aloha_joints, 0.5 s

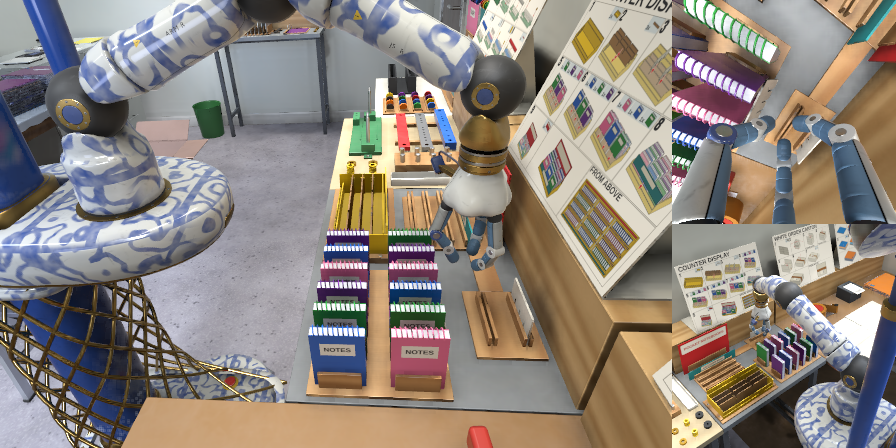R joints -6 59 -32 65 30 63 -25, 643 -107 105, -1 0 -100, 100 -3 -1, 24, tips 0 -20 147, 17 10 147, -18 10 146. Torso joints 575. Base. Camera 498 -624 507, -9 83 -55, 100 6 -6
[-0.099, 1.034, -0.551, 1.140, 0.529, 1.107, -0.438, 0.17, 0.000, -0.020, 0.147, 0.017, 0.010, 0.147, -0.018, 0.010, 0.146, 0.575, 0.000, 0.000, 0.000]

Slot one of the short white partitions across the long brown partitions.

[-0.132, 0.892, -0.510, 1.497, 0.586, 0.800, -0.569, 0.17, 0.000, -0.020, 0.147, 0.017, 0.010, 0.147, -0.018, 0.010, 0.146, 0.575, 0.000, 0.000, 0.000]
